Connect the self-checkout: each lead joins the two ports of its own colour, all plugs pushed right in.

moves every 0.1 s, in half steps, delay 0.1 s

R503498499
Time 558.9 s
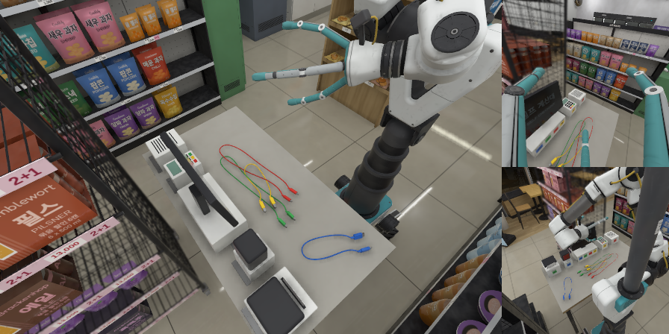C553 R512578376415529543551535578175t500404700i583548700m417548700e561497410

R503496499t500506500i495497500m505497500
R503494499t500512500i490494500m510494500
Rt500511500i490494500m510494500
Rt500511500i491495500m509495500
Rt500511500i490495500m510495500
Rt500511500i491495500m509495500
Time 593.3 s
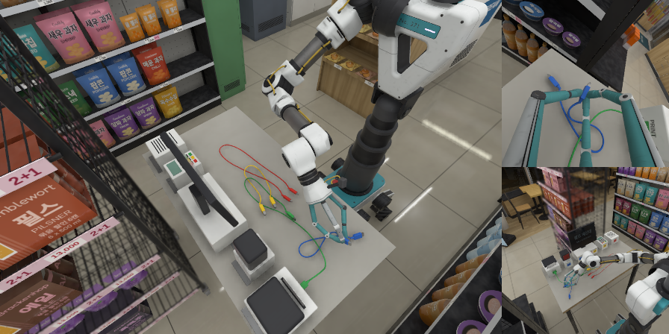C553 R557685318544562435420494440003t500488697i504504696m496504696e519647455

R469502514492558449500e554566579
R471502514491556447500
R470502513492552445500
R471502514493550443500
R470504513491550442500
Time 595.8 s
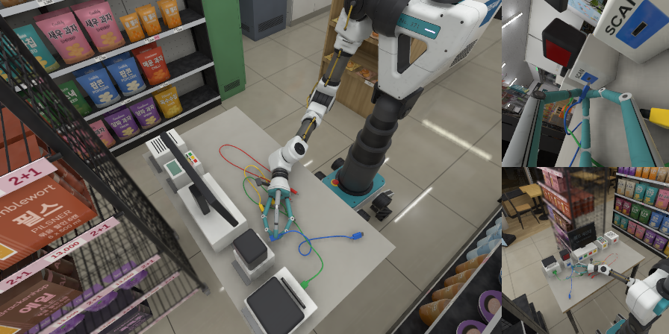C553 R509689323487508401505600507003t500488698i504504696m496504696e569678472

hold
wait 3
R502496497
hold
hold
hold
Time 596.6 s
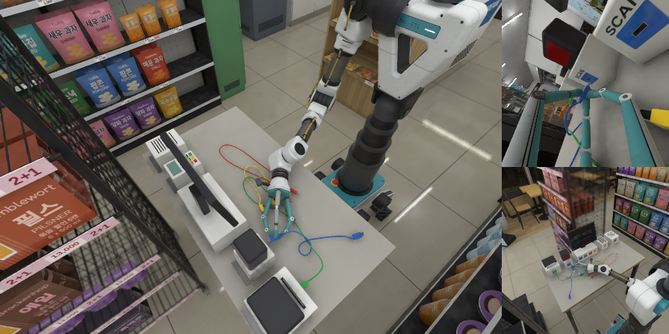C553 R509689323487508401505600507003t500488698i504504696m496504696e569678472

hold
R497498494498500499500t500530487i468480481m531480481
R493500489t500532485i467479479m533479479
R488500484499500497500
R491500483t500531486i467478479
R497498480
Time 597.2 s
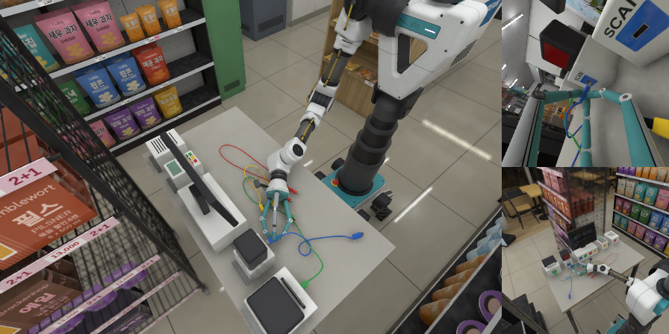C553 R507689321487507401506600507003t500489697i504505696m497505696e567678470

R503498479500500500500
R508496477
R508498477
R503498483500492500500
R496498491500482500500
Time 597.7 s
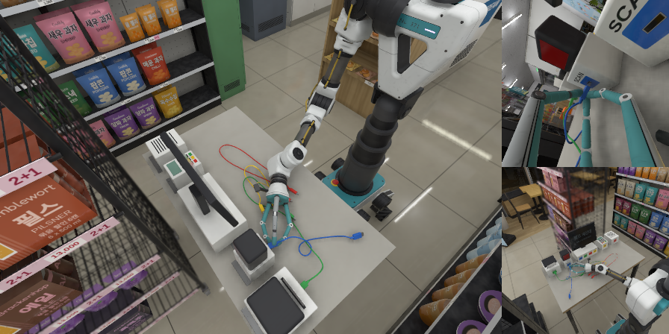C553 R508689317487508401506600507003t500489697i504505696m497505696e567677467

R488500498500476500500
R482500503500474500500e403466514
R479500504500478500500e424470505
R478502506500484500500e443476500
R482502503
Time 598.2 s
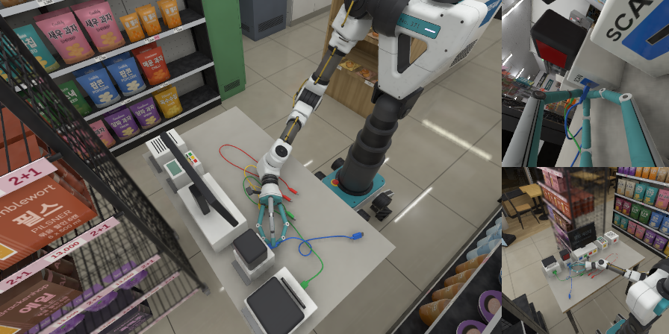C553 R507690317502507400506600507003t500489697i504505696m497505696e553673468

hold
hold
hold
hold
hold
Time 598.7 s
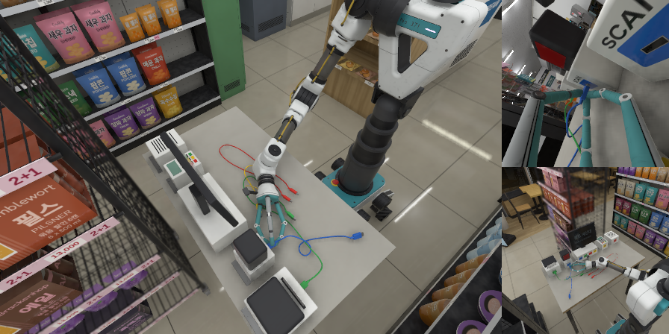C553 R506690318505508400505600508003t500489697i504504696m497505696e549671468

hold
hold
R488502500
R486502501t500539481i458473470m542473470
R482502499t500541479i456472468m544472468
R481502496i456472467m544472467
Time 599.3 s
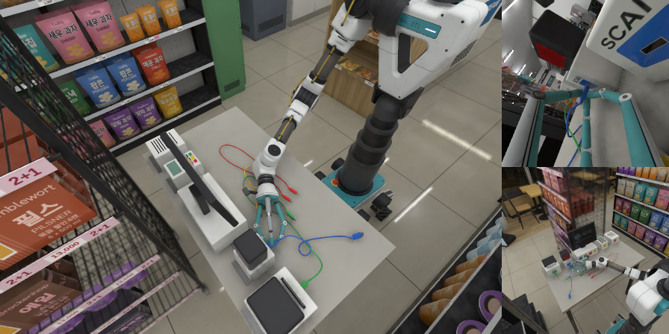C553 R506690318505508400505600508002t500489697i503504696m497505696e549671468

R481502494
R482502495t500541479
R483504497
hold
R485506498i456472467
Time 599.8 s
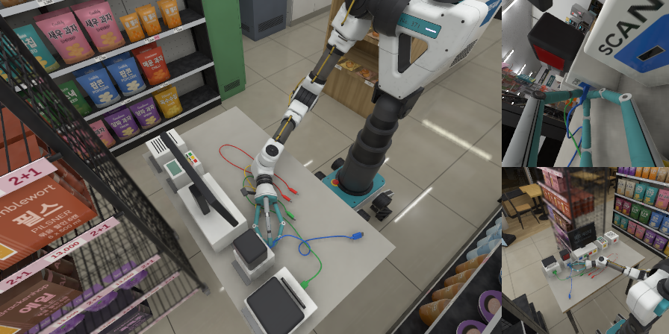C553 R505690317505508400505600508002t500490697i503504696m497505696e548671467

R486508497
R487506495
R488504493
R487502495m544472467
R486500497
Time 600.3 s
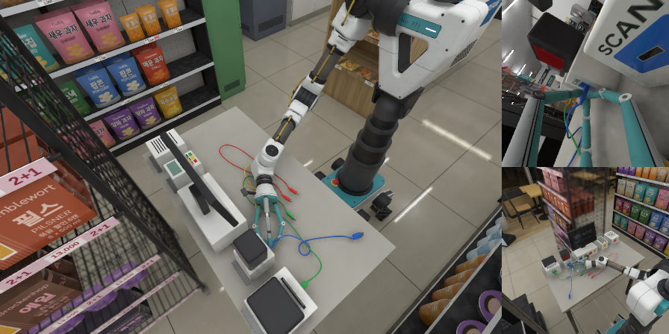C553 R505690317505508400505600508002t500489697i503504696m497505696e548671467

hold
hold
hold
R494500499t500522491i476484486m524484486
R501500503t500499500i500500501m500500501
R504500505i501500500
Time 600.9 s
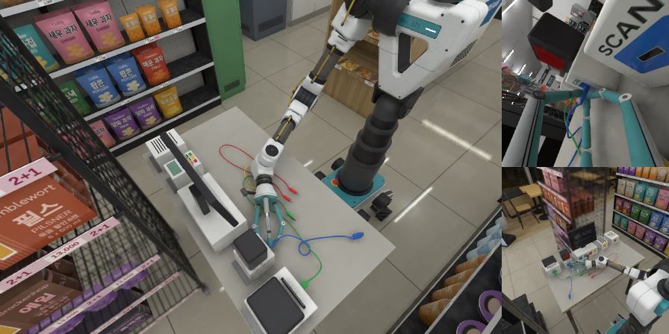C553 R505690317505508400505600508003t500489697i503505696m496505696e548671467

R506498506t500499500i501500500m499500500
R511498509t500499500i501500499m500500499
R513496517t500499499i501501499m499501499
R513492537t500492501i509504501m489505501
R513482558499500502500t500495502i507502502m490503502
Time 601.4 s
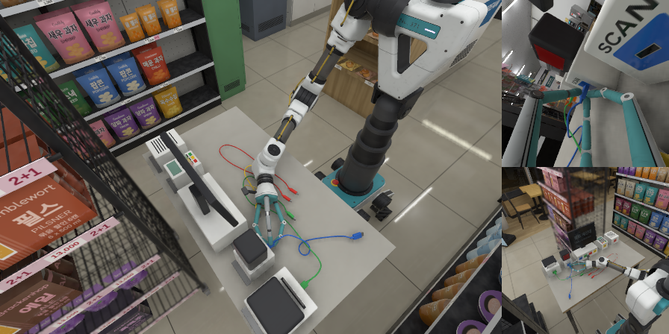C553 R505690318504508400505600508009t500485697i506506697m494507697e549671469

R523464568498498503500t500498502i506501502m494501502
R541450565501496507500t500502501i502500501
R557446546508488523500i502501500
R565450528516480541500i502501500m499500500
R560460511521472556500
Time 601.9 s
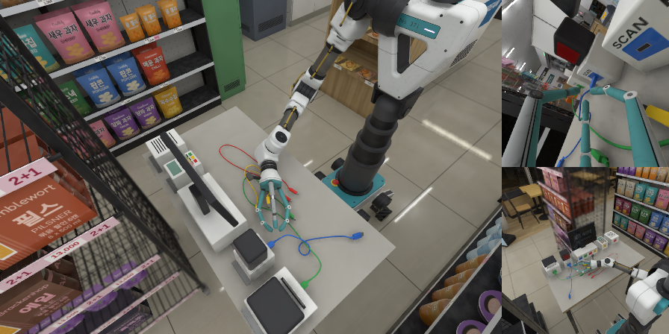C553 R510684330506509401501600509023t500482699i515509699m485509699e551672483

R552470502523468564500i501500501
R546478496522464566500
R542482494521460565500t500499500
R540484491519456564500
R538486490517452563500
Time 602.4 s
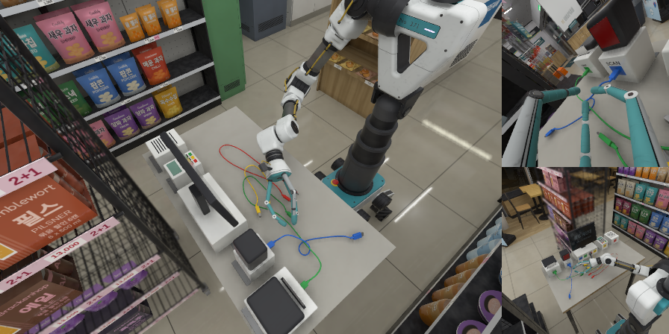C553 R521680331519529406459589519025t500482699i516509700m484510699e541667485

R536486489515450562500
R536486489513448558500
R536488489512446555500
R537490487510442554500
R536490486510440552500
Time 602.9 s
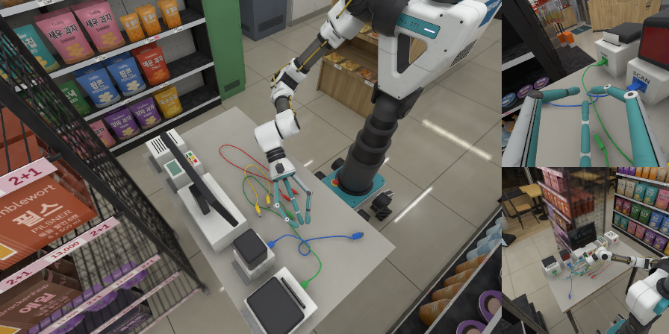C553 R529679330532548419422562506025t500481699i516509700m484510699e527657478

R537490484506438550500
R537490484506436547500
R537492484503434543500
R535492483502432540500
R535494483502430538500
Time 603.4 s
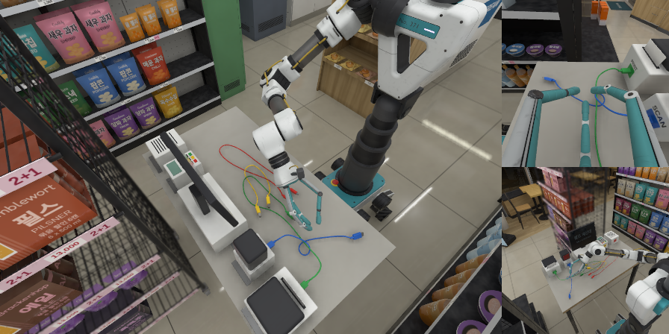C553 R537678328544565437410533472025t500481699i516509700m484510699e516646464

R536494481501430535500
R538496482500428532500
R539496481499426530500
R539498481497424526500
R539498481497424521500
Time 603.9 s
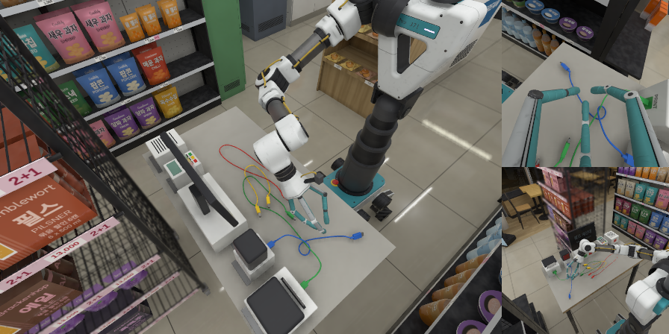C553 R544679327552576461428513431025t500481699i516509700m484510699e513636446

R539500481496424519500
R540500479497422514500
R542502478496422511500
R545504477494422506500
R549508479494422503500
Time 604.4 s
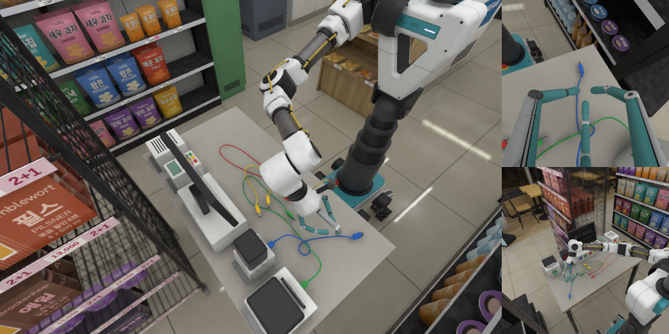C553 R552680324556582488472505404025t500481699i516509700m484510699e518626425

R551510479493422501500
R558516480495424497500
R560524484495440497500
R560530488497460498500
R544526495
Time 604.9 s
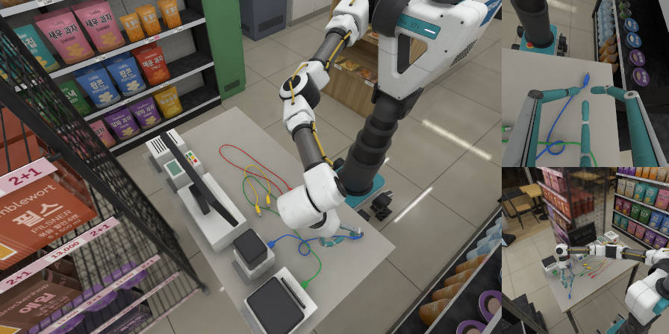C553 R562683322556582513523500403025t500481699i516509700m484510699e533617404

hold
R511504501500498500500
hold
hold
hold
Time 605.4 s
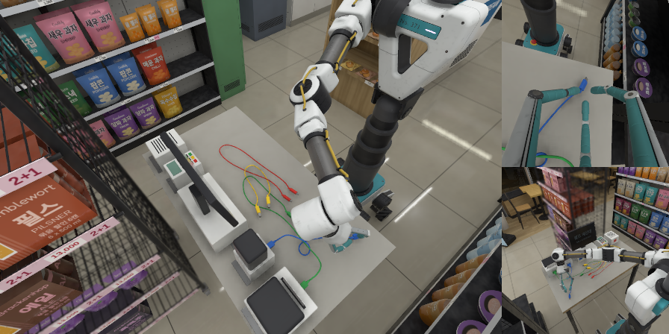C553 R567686321555582518531500405025t500481699i516509700m484510699e538618400

R502502508485500498500t500499500i501501500m499500500e463520537
R502506517471500495500
R502510529461502492500
R502510533456502489500
R505510532455502490500
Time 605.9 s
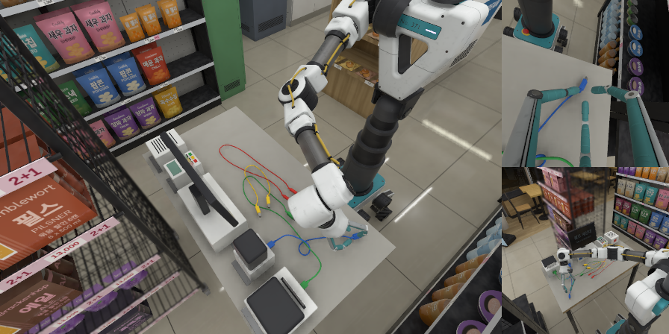C553 R567687323557582506531485406027t500480699i517510700m483510699e531623409

R505510531453502489500
R505510531455500490500
R506512526458500490500
R513518517468500491500
R523526504
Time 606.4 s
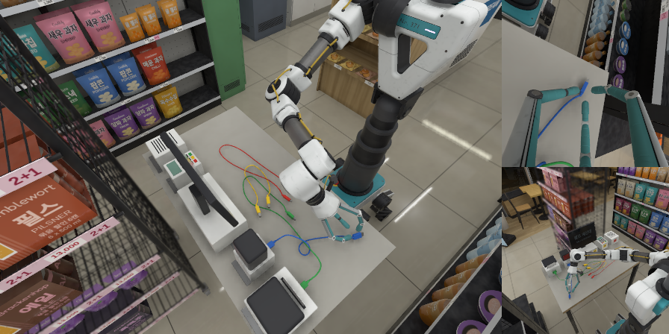C553 R568689327562576481528455415027t500480699i517510700m483510699e521637431

R532534493
R535534488
R529530489
R521520491t500502500i497498500m502499500
R512512495t500503499i495497498m504498499
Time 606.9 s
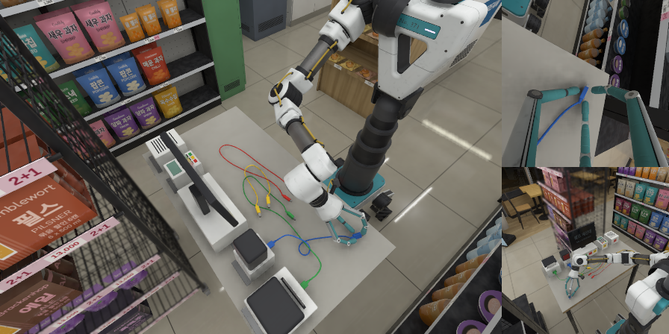C553 R573695326564573477527450418027t500480699i517510700m483510699e524643435

R506510497t500507498i490494496m509495497
R505508496t500510497i487492495m513492495
R505508496t500505499i493496498m507496498
Rt500506498i494495498m506495498
R504506498t500507498i494494498m505494498
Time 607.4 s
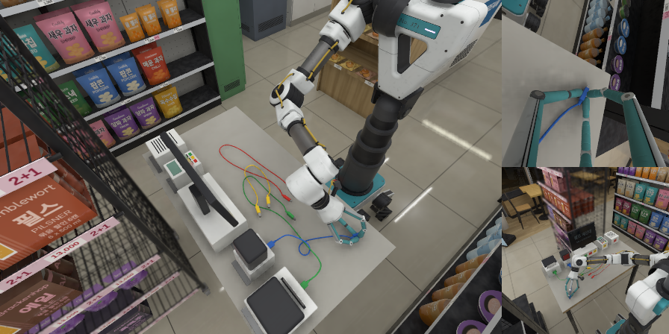C553 R574697325564573477527450418008t500488697i507506696m493506696e525643434

R504506498i495493498
R505506499t500508499i494492498m506493498
Ri492493497m508494497
hold
hold
R506498497t500510497i489490495m510490495
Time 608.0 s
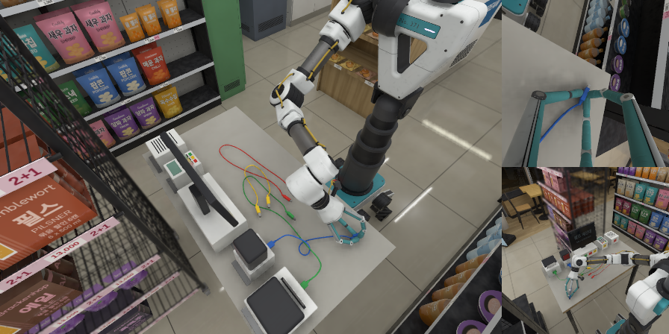C553 R574697325564573477527450418006t500489697i505506697m494507697e525643434

R504486498t500518493i479484488m521484489e490492501
R491466504502506501500t500521491i476482486m524482487e480486511
R474446513503516499500t500521492i479484488m521484489
R457444524510534494500t500516494i485487492m515487492
R449454529515550490500
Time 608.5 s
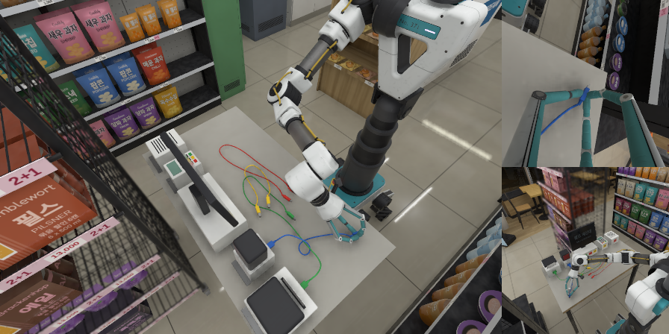C553 R572692326563574475523451416004t500489697i504506696m496506696e523642435

R448468530518562485500i485486492
R452478528519566483500
R455482527518568480500
R458488525517570478500
R457490524515570474500
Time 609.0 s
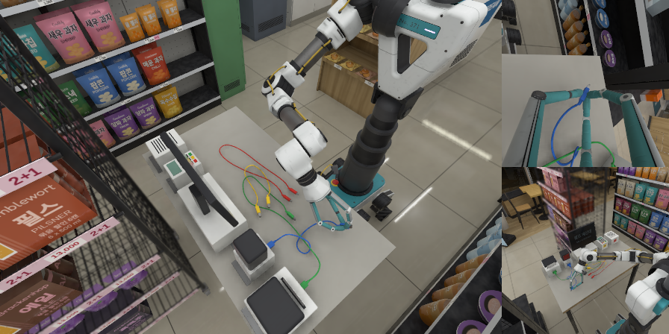C553 R561686330556572458482462409004t500489697i504506697m495506696e518645450

R459492523514568471500m514486493
R459492523513568468500i484488492m516488492
R461494524512566467500
R461496524509566464500
R461498524507564463500
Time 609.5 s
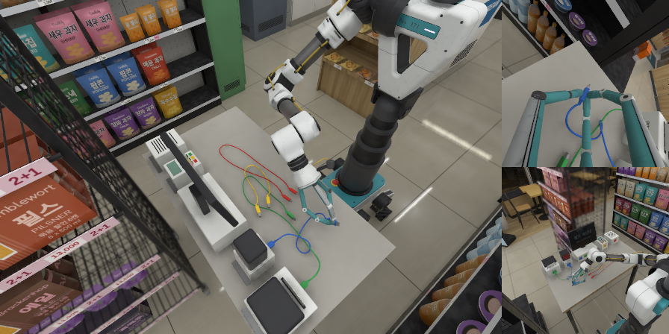C553 R552685334546566441436479426004t500489697i504506697m495506697e521651466

R462498522507564460500
R460498521505564459500
R461498519504562456500
R460500521502560455500
R460500521499558453500
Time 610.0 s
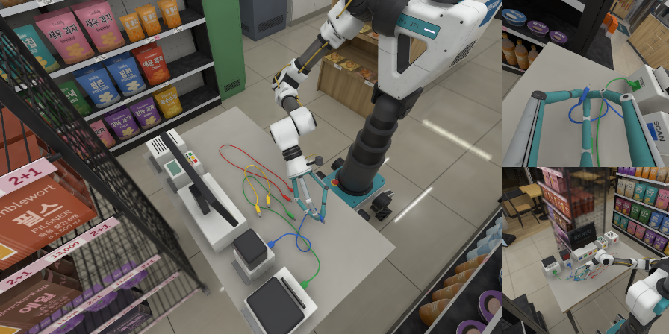C553 R543684337534557426408504460004t500489697i504506697m495506697e529659479

R460502521498558451500
R461502519496556450500
R461502519495554449500
R460502518493554448500
R459504520491552447500
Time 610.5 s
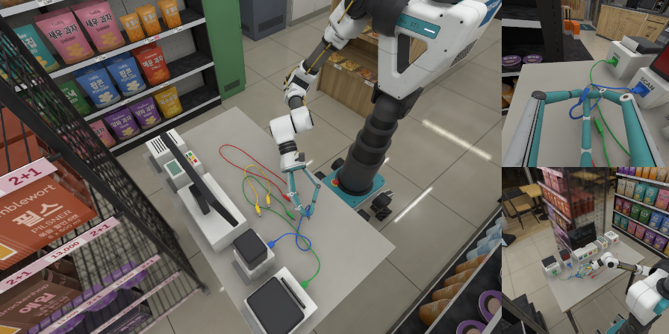C553 R534684340521547414407536496004t500489697i504506697m495506697e542667488

R459504520488550445500
R457504519486548444500e580528520
R457506519484546443500t500516495i484487492
R455506518484544443500t500517494i482486491m518487491
R454506520481542441500
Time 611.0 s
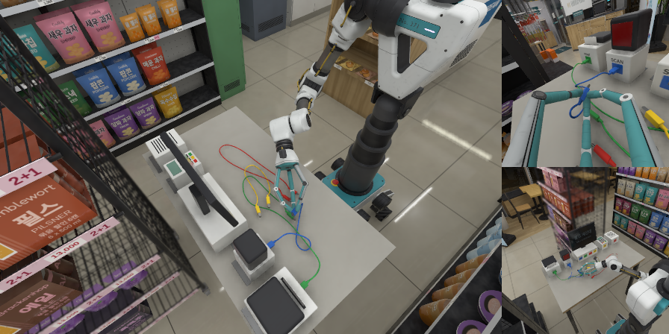C553 R524684343507533406431569520004t500489698i504506697m495506697e558674492

R452506519479540440500
R450508520476538440500t500520492i479485489m521485489
R446508518476536440500t500517494i483487491m517487491
R441510519474536441500t500516494i484488492m516488492
R432510519471532442500
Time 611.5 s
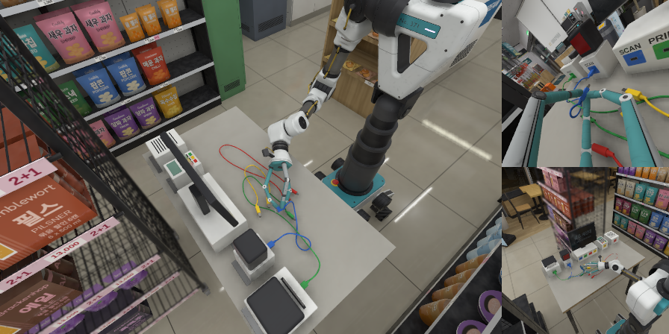C553 R513684347492519402471593521004t500489698i504506697m496506697e573678491

R415516520472528447500
R399518520476522457500
R399522512485514470500
R413522503493508484500
R444514498
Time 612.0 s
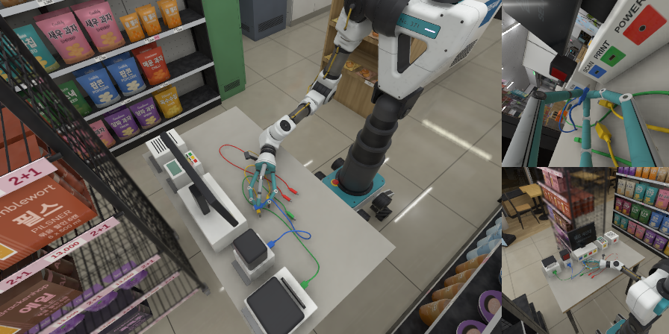C553 R494687350481508402504600507004t500489698i504506697m495506697e573678489

hold
hold
hold
hold
R498498492t500519493i481485490m519486490
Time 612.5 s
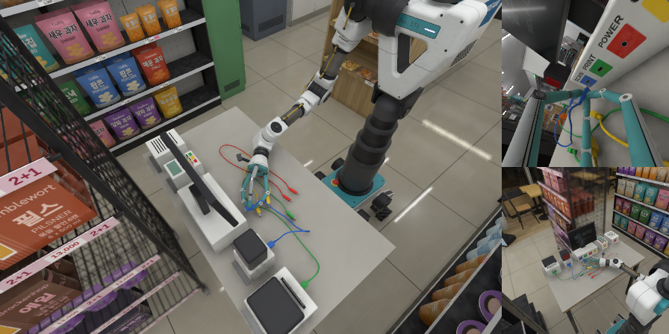C553 R488689350480508402505600507004t500489698i504506697m495506697e567677487

R492498486t500521492i478484488m522484488
R489500482
R489500482
R497498480
R503498479t500523490i476483486m524483486
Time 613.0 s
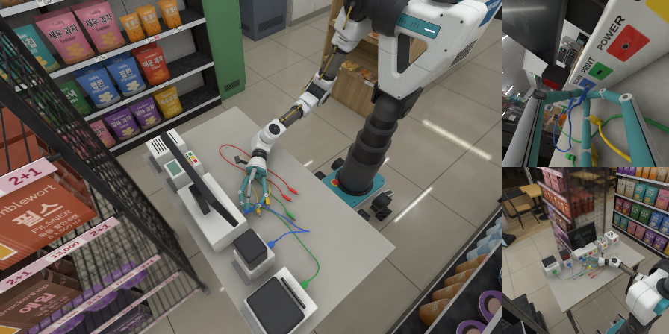C553 R487689348480508402505600507004t500489698i504505697m496505697e566677485

R507498476t500522491i477484487m523484487
R508498477500498500500t500521492i478484488m522484488
R504498481500490500500t500523491i476482486m524483486
R497498489500482500500t500526489i472480483m528481483
R488500498502476501500t500521492i478484488m522484488
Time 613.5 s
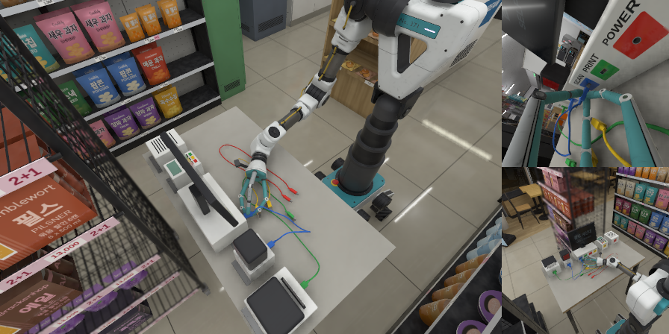C553 R487689343483508402505600507003t500489697i503505697m496505697e564677481

R483498502499476502500t500523491i476483486m524483486
R480500503499480502500t500526489i472481483m528481483
R479502504500484500500t500529487i469478480m532479480
R482502503t500531486i467477479m534478479
hold
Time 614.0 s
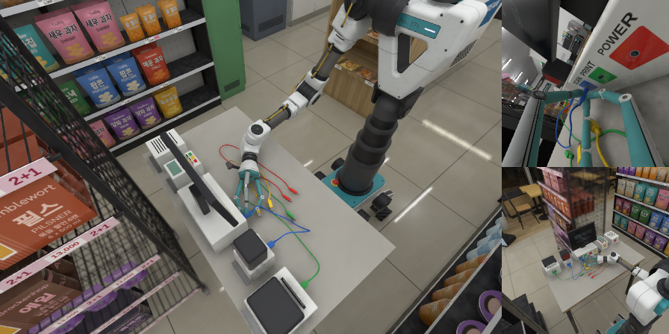C553 R486690344497507400504600507003t500490697i503505696m496505697e554674481

hold
hold
hold
R490502497t500538480i459473469m543473469
R489502496t500540479i457471467m545471467
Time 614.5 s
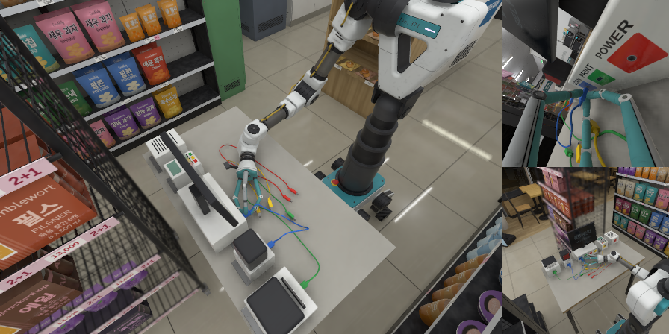C553 R485690344499507400504600507003t500490697i502505696m496505696e552673480

R487502495t500540479i456471467
R486500492
R484500491
R483500490
R487502495
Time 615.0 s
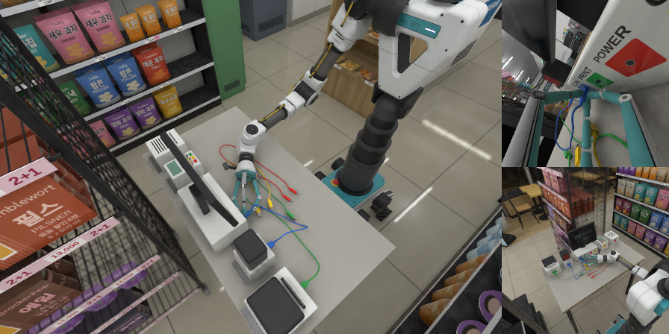C553 R484690344499507400504600507003t500491696i502505696m496506696e551673479

R487504499
R488506498
R489508496
R491506492
R491502492
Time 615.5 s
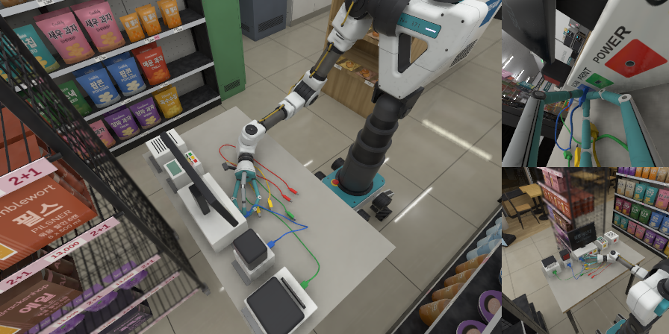C553 R484690343499507400504600507002t500490696i502505696m495505696e551672479

hold
R489500496
Ri457471467
hold
R489500496
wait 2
R497500498t500521491i476484486m525484486
R502498501t500499500i500500501m500500501
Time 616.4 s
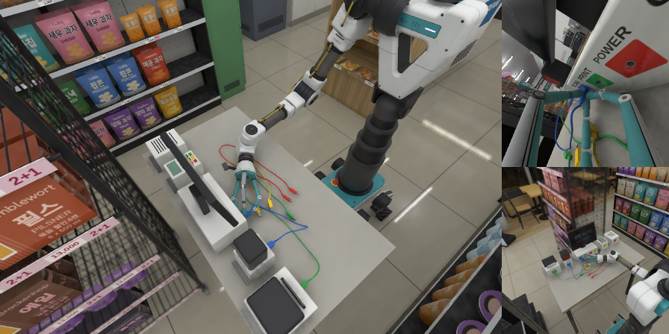C553 R484690343499507400504600507003t500490696i502505696m495505696e551672479

R503498502i501500500
R507498504t500499500i501501500m499501500
R511498509t500499500i501500499m499501499
R513496517t500499500i501500499m498501499
R514492536t500491501i510504501m489505501e507500541
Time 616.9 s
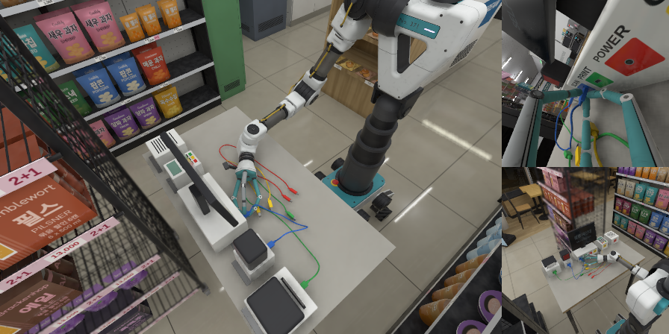C553 R484690344498508400504600508008t500486697i505507697m493506697e552673480

R516482557499500502500t500494501i508502501m490504501e510498559
R522466570t500499501m492503501
R534450570501498505500t500504501i501500501m499500501
R542446556510492522500t500502501i502500501
R543450541518484540500t500500501i502500501
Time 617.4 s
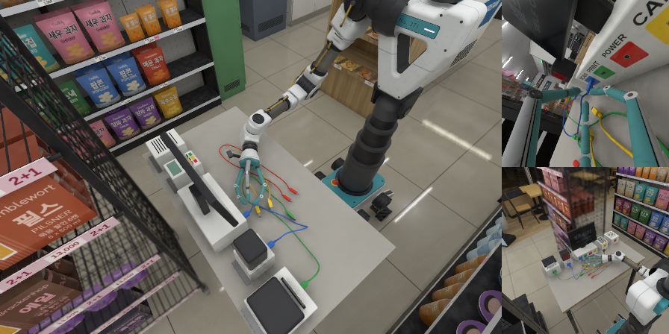C553 R488685355498509400503600509023t500483699i513509698m483510699e555672492

R540462523525478553500t500499501i502500501
R535472511526474559500
R530478503527470561500t500499500i501500500
R528482500525468561500
R525484496525464561500
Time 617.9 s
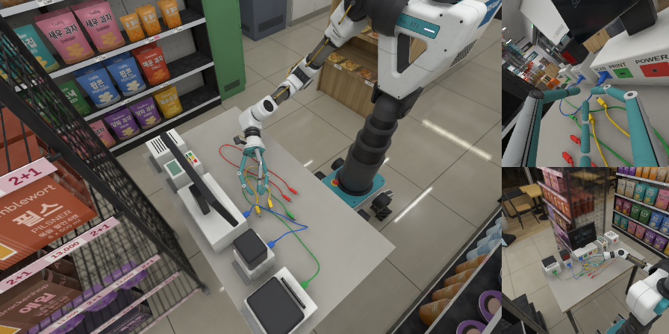C553 R496680360507526404465591522024t500482699i516509699m484510699e549667502

R524486495524462560500
R522488494522460559500
R523490492520458558500
R524492491519454555500
R523492488518452554500
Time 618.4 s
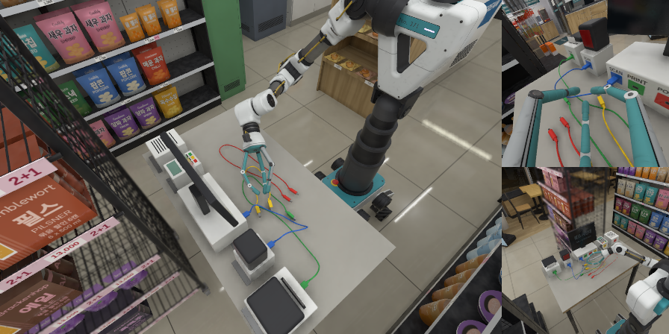C553 R501679359517545412427565519025t500481699i516509699m484510699e537660502

R522494490519450552500
R523494488517448551500
R523494488516446548500
R522496485513444546500
R523498483512442544500
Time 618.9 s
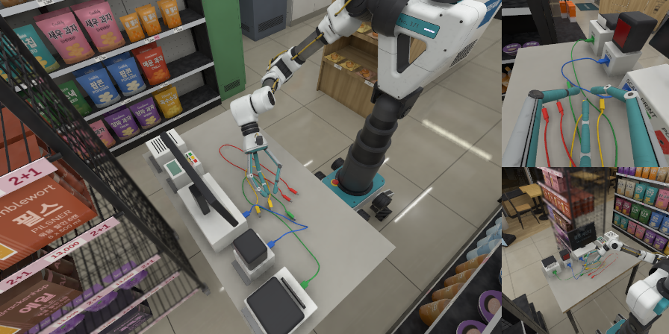C553 R506680358526562426406534496025t500481699i516509699m484510699e525653495

R524500482511440541500
R525500480512438539500
R525502480510438538500
R527506476510436535500
R531512474507438532500
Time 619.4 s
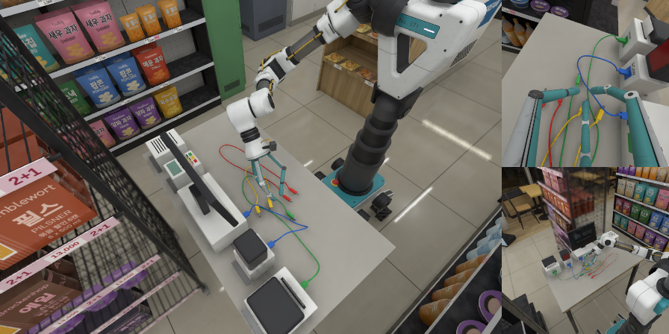C553 R511681355534575444410509458025t500481699i516509699m484510699e516646483

R535520471505450524500
R535526471504464516500
R526522478
hold
hold
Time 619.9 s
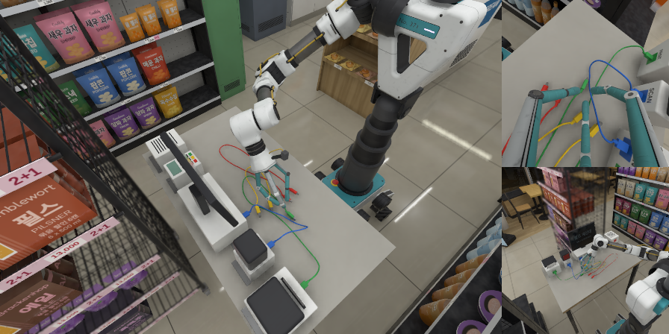C553 R517686351538582457425500434025t500481699i516509699m484510699e513643471

hold
hold
R514520487
R523542476
R530554471
R528550472
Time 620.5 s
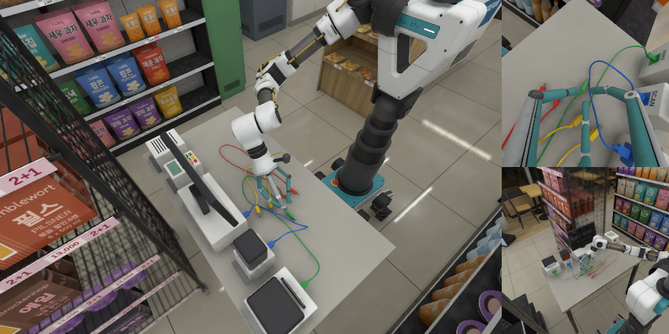C553 R518689350537582457425500434025t500481699i516509699m484510699e514644469

R521536480
R515524486t500503500i498499500m501499500
R508514493t500502499i497498499m502498499
R504510498t500506498i492495497m507496498
R503506499t500510497i487493496m511493497
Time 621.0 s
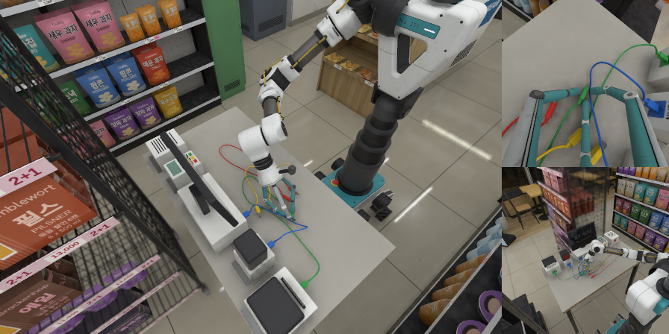C553 R522696346537582457425500434020t500483699i514508699m487508698e517647466

R503504499t500507498i492496497m507496498
R503504499i497496499m503497499
R503506499m501497499
R504508498t500508498i497494499m503495499
R504508498t500509498i495493498m504494498
